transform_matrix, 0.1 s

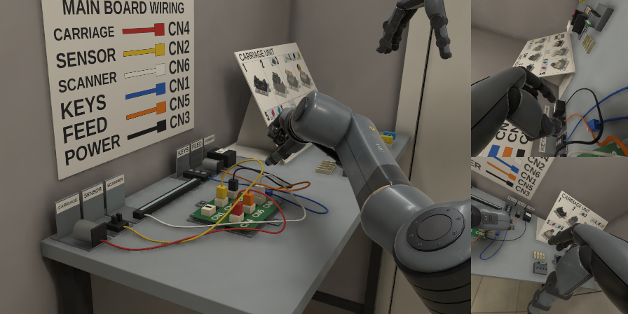R 505 12 309, 0 0 -100, 100 0 0, 96, tips 17 -13 122, 29 106 124, 6 107 125, -18 107 121. L 685 172 95, 67 8 -74, -48 80 -36, 17, tips 16 -23 123, 26 -69 125, 6 -44 75, -13 -40 67. Base. Camera 48 828 378, 72 -62 -31, -65 -76 3
right matrix: 0.001 1.000 0.000 0.505 1.000 -0.001 0.001 0.012 0.001 0.000 -1.000 0.309; gripper: 0.096; thumb: 0.017 -0.013 0.122; index: 0.029 0.106 0.124; middle: 0.006 0.107 0.125; ring: -0.018 0.107 0.121
left matrix: -0.562 -0.481 0.673 0.685 -0.593 0.802 0.078 0.172 -0.577 -0.356 -0.735 0.095; gripper: 0.017; thumb: 0.016 -0.023 0.123; index: 0.026 -0.069 0.125; middle: 0.006 -0.044 0.075; ring: -0.013 -0.040 0.067
base: 0.000 0.000 0.000

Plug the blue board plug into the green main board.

right matrix: 0.002 1.000 -0.001 0.505 1.000 -0.002 0.002 0.012 0.002 -0.001 -1.000 0.309
left matrix: -0.572 -0.447 0.688 0.686 -0.554 0.829 0.077 0.170 -0.605 -0.337 -0.722 0.078; thumb: 0.017 -0.023 0.123; ring: -0.013 -0.040 0.066
